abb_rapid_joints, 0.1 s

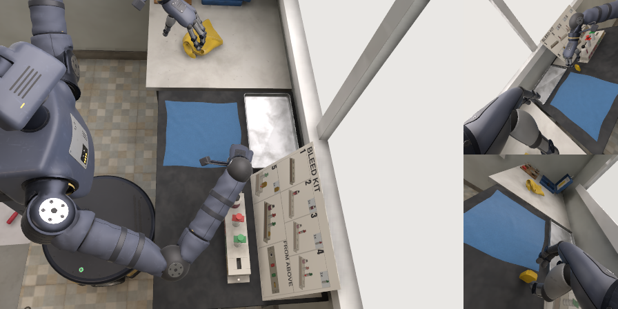R joints 61 25 -52 87 75 -77 -22, 572 -39 900, 0 0 -100, 32 95 0, 36, tips 15 21 124, 24 73 125, 6 72 125, -10 40 66, -21 39 60. L joints 5 125 9 114 133 -52 -8, 441 311 1133, 0 0 -100, -86 52 0, 96, tips 15 12 123, 21 -106 124, 4 -106 125, -13 -107 122, -28 -104 102. Torso joints 630. Base. Camera 368 -518 1995, 17 42 -89, 98 -16 11
T_ROB_R: MoveAbsJ [60.9,24.7,-51.7,87.4,74.5,-76.9,-22.0], vmax, fine, tool0;
T_ROB_R: g_MoveTo 36.0;
T_ROB_R: Set_thumb [15.2,21.2,124.3];
T_ROB_R: Set_index [23.6,72.6,125.2];
T_ROB_R: Set_middle [6.3,71.9,125.4];
T_ROB_R: Set_ring [-10.2,40.2,65.9];
T_ROB_R: Set_little [-21.5,38.9,59.7];
T_ROB_L: MoveAbsJ [5.5,125.1,9.5,114.1,132.8,-51.9,-8.1], vmax, fine, tool0;
T_ROB_L: g_MoveTo 96.0;
T_ROB_L: Set_thumb [15.1,12.0,123.1];
T_ROB_L: Set_index [21.1,-105.7,124.2];
T_ROB_L: Set_middle [4.0,-106.2,125.3];
T_ROB_L: Set_ring [-12.5,-106.9,121.5];
T_ROB_L: Set_little [-28.1,-104.4,102.2];
Set_torso [630.1];
Set_base [0.0,0.0,0.0];

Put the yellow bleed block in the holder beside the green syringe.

T_ROB_R: MoveAbsJ [60.5,24.8,-51.8,87.5,74.3,-76.6,-22.1], vmax, fine, tool0;
T_ROB_R: g_MoveTo 36.4;
T_ROB_R: Set_thumb [15.3,20.9,124.4];
T_ROB_R: Set_index [23.3,72.7,125.9];
T_ROB_R: Set_middle [6.3,72.1,125.5];
T_ROB_R: Set_ring [-10.2,40.3,66.2];
T_ROB_R: Set_little [-21.2,39.0,59.1];
